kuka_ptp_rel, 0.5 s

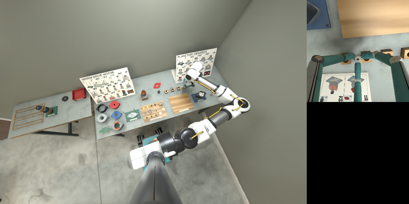R joints 102 86 -101 116 88 -85 -21, 471 -494 98, 4 0 -100, 62 79 3, 16, tips 0 -14 200, 12 8 200, -13 7 200. Torso joints 316. Base. Camera 83 -29 1015, 34 -11 -93, -33 -94 0

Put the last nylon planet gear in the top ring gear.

PTP_REL {A1 4.93, A2 13.77, A3 1.08, A4 1.28, A5 0.50, A6 -6.42, A7 -14.29}
GRIP(1.0)
SET_torso({t1 -2.9})
